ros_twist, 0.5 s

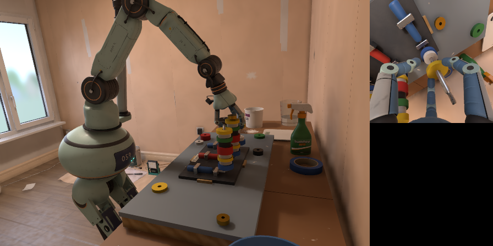R 515 109 929, 29 18 -94, 81 47 35, 50, tips 0 -33 146, 29 16 146, -29 16 147. Base. Camera 713 -818 1196, -39 88 -25, 92 38 -8

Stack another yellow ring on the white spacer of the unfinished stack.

twist: {linear: {x: -0.002, y: -0.006, z: -0.076}, angular: {x: 0.09, y: -0.18, z: 0.00}}
gripper: {position: 0.048}
thumb: {thumb_x: 0.000, thumb_y: -0.014, thumb_z: -0.001}
index: {index_x: 0.010, index_y: 0.008, index_z: 0.002}
middle: {middle_x: -0.013, middle_y: 0.008, middle_z: 0.000}
cmd_vel: {linear: {x: 0.000, y: 0.000}, angular: {z: 0.000}}
